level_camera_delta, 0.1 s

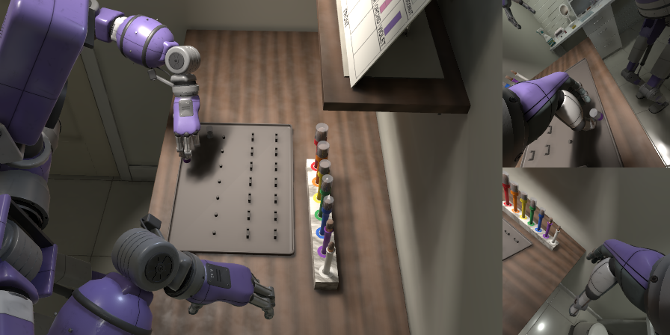R -44 793 376, 0 100 0, 99 0 14, 96, tips 15 -12 123, 21 106 124, 4 106 125, -13 107 122. L -180 995 909, 0 100 0, -8 0 100, 36, tips 15 -21 125, 23 -72 125, 7 -72 125, -10 -40 66. Base. Camera 1055, -1 77 64, 100 1 0

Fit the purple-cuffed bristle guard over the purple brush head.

R500500500 L500503500500500500499t500497500i500502500m500502500r500500500 B500500500
